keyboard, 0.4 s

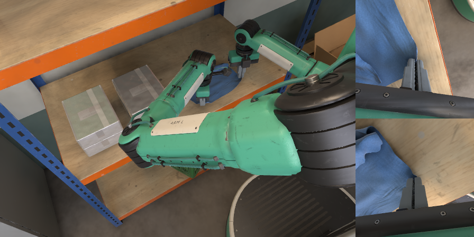R 211 790 782, 2 100 0, 99 -1 13, 2. L 40 789 643, 1 100 1, -1 1 -100, 3. Camera 1412, -6 81 58, 100 7 0

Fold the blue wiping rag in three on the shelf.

R> d3 f1 s2 x1
